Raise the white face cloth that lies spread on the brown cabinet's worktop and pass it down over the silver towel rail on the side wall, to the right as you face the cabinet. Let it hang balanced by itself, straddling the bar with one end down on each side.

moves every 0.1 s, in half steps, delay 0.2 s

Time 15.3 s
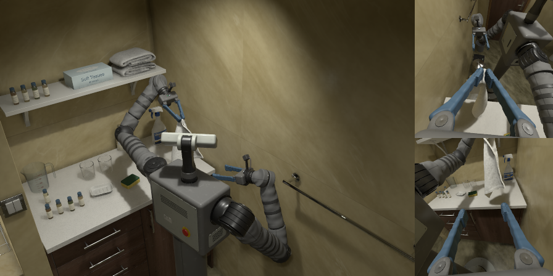C530 R509768628424525560563504578083e573821546 L464721680547555431417501444004e385740681

R484536545516496516500 L508494416498548498500
R491528534516496514497 L507502422498546498500
R497518523512496510500 L505506437498538500500
R500512514509498509500 L503508453498528500500
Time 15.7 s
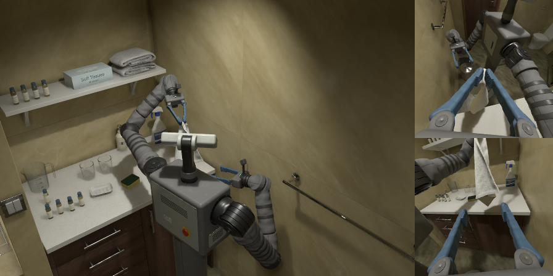C530 R505775637421514560560501580080e562829544 L465719665526554420405501469004e392738685

R501506508 L502506473498516500500
R501504504 L500504488
hold
hold
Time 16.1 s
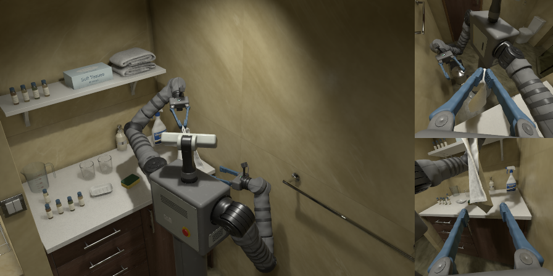C530 R505777639420507559559500581080e557832542 L466720658514553416401500484004e397738688

R500500500
hold
hold
L500500500500502500500
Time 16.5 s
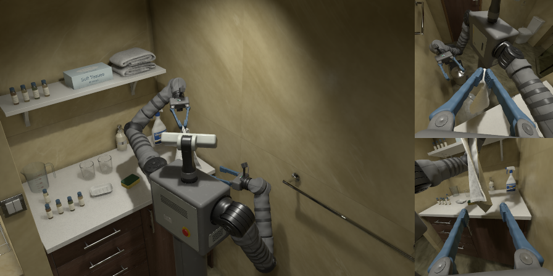C530 R505777639420507559559500581080e557832542 L466720658513553416401500484004e397738688

hold
hold
hold
hold
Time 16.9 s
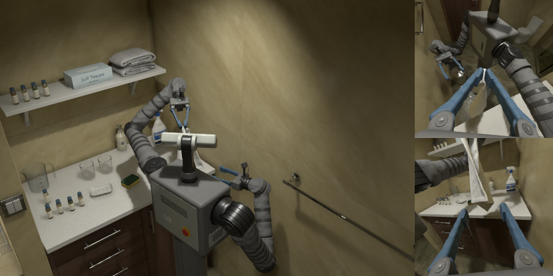C530 R505777639420507559559500580080e557832542 L466720658513553416401500485004e397738688

hold
hold
hold
hold
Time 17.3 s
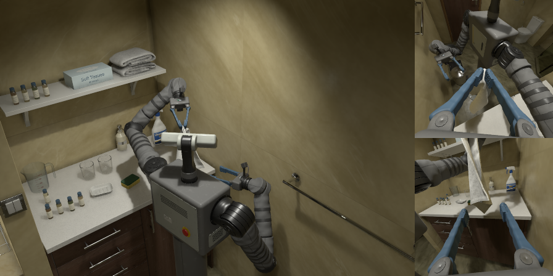C530 R505777639420507559559500580080e557832542 L466720658513553416401500485004e397738688

hold
hold
hold
hold
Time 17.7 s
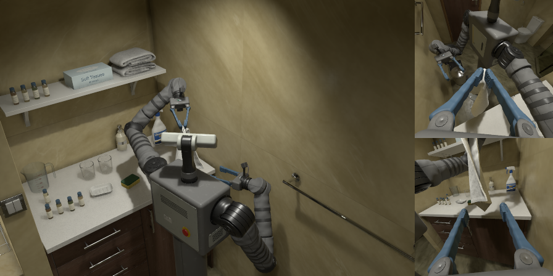C530 R505777639420507559559500581080e557832542 L466720658513553416401500485004e397738688

hold
hold
hold
hold
